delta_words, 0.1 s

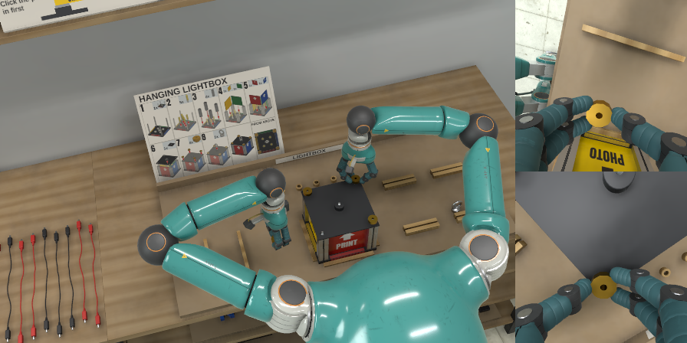R 169 1385 1091, 0 100 1, -93 0 37, 16, tips 0 -17 145, 12 17 146, -12 17 146. L -61 1403 917, -1 100 0, -45 0 89, 16, tips 0 17 145, 12 -16 146, -12 -16 147. Base. Camera 1549, -6 77 63, 100 8 0

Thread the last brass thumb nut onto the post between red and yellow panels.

R down 1 close 15t500506498i500495499m500495498 L right 51 up 18 away 7 ccw 20 close 15t500495498i500505499m500505499 B500500500
